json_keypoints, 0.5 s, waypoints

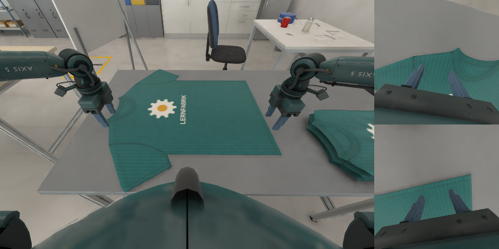R 475 -325 868, -1 0 -100, -100 1 1, 60. L 483 298 877, 1 0 -100, 100 -1 1, 60. Base. Head 0 49. Camera 107 0 1262, 66 0 -75, 0 -100 0
{"right": {"points": [476.8, -325.6, 988.4, 515.5, -325.4, 867.9, 435.5, -324.7, 868.9]}, "left": {"points": [482.2, 298.1, 996.9, 522.9, 297.4, 877.1, 442.8, 298.0, 876.7]}, "base": [0.0, 0.0, 0.000], "head": [0.001, 0.849]}

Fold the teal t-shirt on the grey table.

{"right": {"points": [475.0, -325.7, 934.4, 513.9, -325.3, 814.0, 433.8, -324.6, 814.8]}, "left": {"points": [476.3, 295.3, 942.3, 517.1, 294.5, 822.5, 437.1, 295.2, 822.0]}, "base": [-0.2, -0.1, 0.000]}
